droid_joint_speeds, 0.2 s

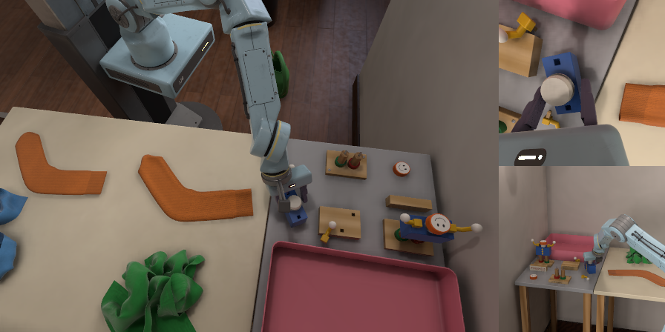R joints 8 61 -38 78 42 29 158, 674 -356 53, 34 -36 -87, -72 -69 1, 52. Torso joints 460. Camera 713 -565 701, -22 38 -90, 91 40 -5

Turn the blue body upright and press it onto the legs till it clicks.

[0.02, 0.13, 0.00, -0.13, 0.02, 0.01, 0.04, 0.27, 0.000]
